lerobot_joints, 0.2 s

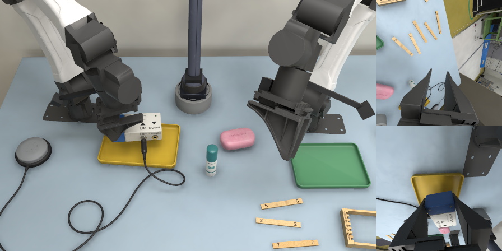R joints 50 -28 138 63 80 -49, 160 -185 913, -5 22 -97, -99 -17 1, 60. L joints 37 -32 121 53 98 -89, 315 190 1056, 57 -26 -78, 63 -46 62, 33. Camera 725 35 1606, -64 -4 -76, -6 100 0
{"right_j1.pos": 49.7, "right_j2.pos": -28.0, "right_j3.pos": 137.6, "right_j4.pos": 62.6, "right_j5.pos": 79.6, "right_j6.pos": -49.3, "right_grip.pos": 80, "left_j1.pos": 37.2, "left_j2.pos": -32.0, "left_j3.pos": 121.1, "left_j4.pos": 52.8, "left_j5.pos": 97.8, "left_j6.pos": -89.3, "left_grip.pos": 44}

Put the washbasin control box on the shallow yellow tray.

{"right_j1.pos": 49.7, "right_j2.pos": -28.0, "right_j3.pos": 137.6, "right_j4.pos": 62.2, "right_j5.pos": 79.6, "right_j6.pos": -49.3, "right_grip.pos": 66, "left_j1.pos": 37.2, "left_j2.pos": -32.0, "left_j3.pos": 121.1, "left_j4.pos": 52.8, "left_j5.pos": 97.8, "left_j6.pos": -89.3, "left_grip.pos": 44}
